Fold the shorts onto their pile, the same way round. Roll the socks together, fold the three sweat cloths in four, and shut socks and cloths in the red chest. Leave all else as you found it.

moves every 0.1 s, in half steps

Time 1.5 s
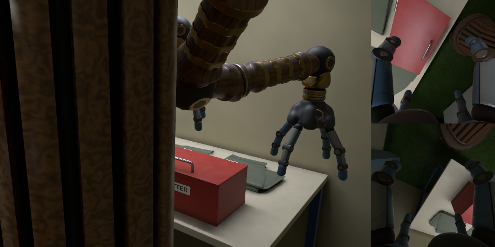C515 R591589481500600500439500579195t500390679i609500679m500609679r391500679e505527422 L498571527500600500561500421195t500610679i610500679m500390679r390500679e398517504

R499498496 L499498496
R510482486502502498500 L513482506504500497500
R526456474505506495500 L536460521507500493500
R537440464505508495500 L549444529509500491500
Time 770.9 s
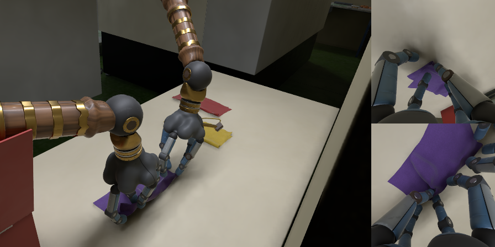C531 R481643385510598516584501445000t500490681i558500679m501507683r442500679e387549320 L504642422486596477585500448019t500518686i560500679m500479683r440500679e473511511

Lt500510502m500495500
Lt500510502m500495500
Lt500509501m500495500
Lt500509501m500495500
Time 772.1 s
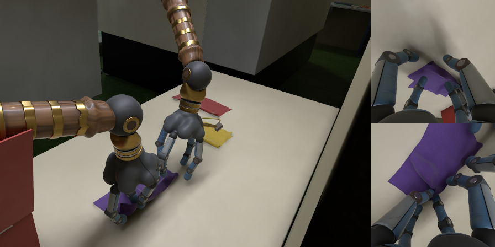C531 R481643385510598516584501445000t500490681i558500679m501507683r442500679e387549320 L504642422486596477585500448068t500550689i560500679m500463683r440500679e473511511

Lt500499498m500498499
Rt500493501m499505502 Lt500494497m500501498
Lt500492497
Lt500493497m500502498
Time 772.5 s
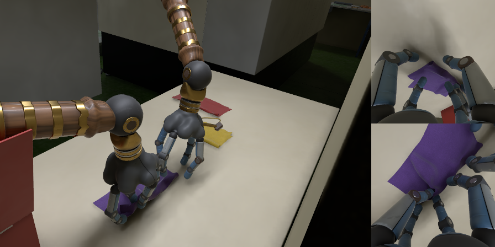C531 R481643385510598516584501445001t500487681i558500679m500508683r442500679e387549320 L504642422486596477585500448064t500546685i560500679m500462681r440500679e473510511

Rt500493500m500505502 Lt500493496m500503498
Rt500493500m500505502 Lt500493496
Rt500493500m500505502 Lt500493496
Rt500493500m500505502 Lt500495497
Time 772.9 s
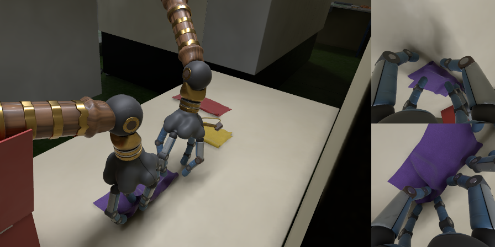C531 R481643385510598516584501445017t500478682i558500679m500515685r442500679e387549320 L504642422486596477585500448053t500538681i560500679m500465679r440500679e473510511

Rt500493499m500505502
Rt500493499m500505502
Rt500493499m500505502
Rt500493498m500505501
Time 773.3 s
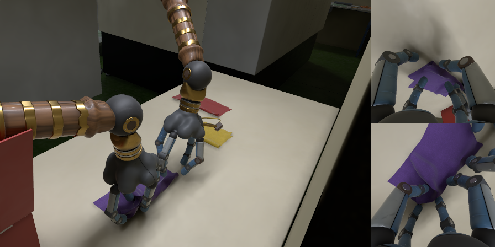C531 R481643385510598516584501445031t500470681i558500679m500520687r442500679e387549320 L504642422486596477585500448050t500535679i560500679m500465679r440500679e473510511

Rm500505501
Rm500505501
Rm500505501
Rm500505501
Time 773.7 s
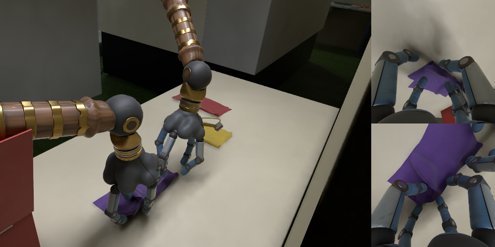C531 R481643385510598516584501445040t500465679i558500679m500525688r442500679e387549320 L504642422486596477585500448050t500535679i560500679m500465679r440500679e473510511

R500496498m500505501 L502496498
R507490493m500505501 L509490493
R513484488m500505501 L515486490
R515484488m500505501 L517484490
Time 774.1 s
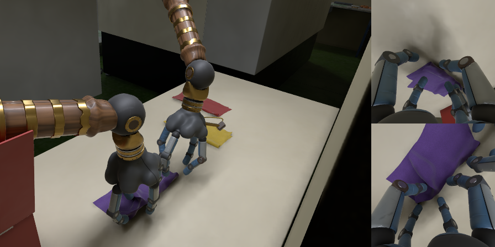C531 R483642383510598516584501445046t500465679i558500679m500531689r442500679e388548320 L506640421486596477585500448050t500535679i560500679m500465679r440500679e473510510

R513478488m500505500 L519480494
R507464487496500502500m500505500 L521466504505500495500
R500450486493500505500m500505500 L520452512509500493500
R499446488493500505500m500505500e520464502 L518448514509500493500
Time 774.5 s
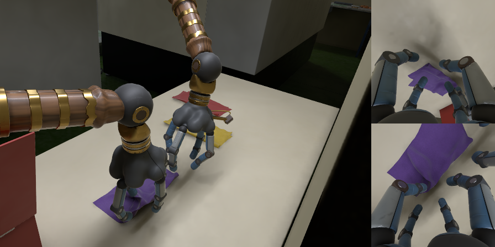C531 R485635381508599513584501445051t500465679i558500679m500536690r442500679e390544320 L512634422488597480585500448050t500535679i560500679m500465679r440500679e474504509

R499446488493500505500m500505500e520462502 L518448514509500493500
R499446488493500505500m500505500e521464504 L518448514511500495500
R497448490493500505500m500505500 L516452518511498495500
R490454499493500505500m500505500 L507456527509496495500
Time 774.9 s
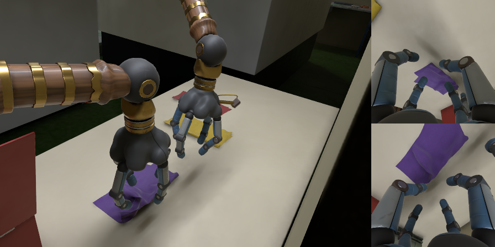C531 R485623378505600508583500445057t500465679i558500679m500542690r442500679e393536318 L516623426493599488586500449050t500535679i560500679m500465679r440500679e475493508

R481458510494500503500m500505500 L500458536507492495500
R477458513494500503500m500505500 L498458538508490497500
R477458511495500505500m500505499 L496458539510492497500
R477460513496500504500m500505499e510478503 L496458537510492497500
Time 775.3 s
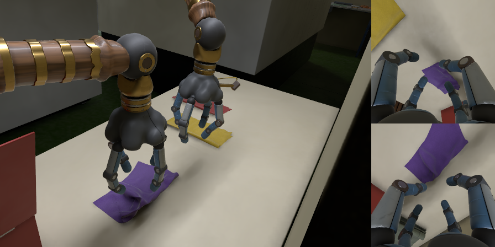C531 R481614380502600503583500445062t500465679i558500679m500547689r442500679e394532317 L517614435497600494589500454050t500535679i560500679m500465679r440500679e473482511

R479462510496500502500m500505499e510476501 L498458536510492497500
R479460510494500503500m500504499 L498460536507492495500
R481466510496500504500m500501499 L498466530506492497500
R489480505m500499499 L498480516504496500500
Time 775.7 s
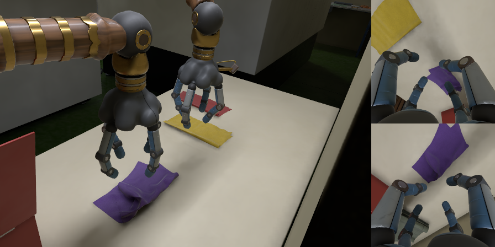C531 R477606383501600500583500445066t500465679i558500679m500551688r442500679e396527316 L517606443500600499592500460050t500535679i560500679m500465679r440500679e471473514

Rm500497499
Rm500497498 L498498498502500500500
Rm500497498 L496498498
R496498500m500497498
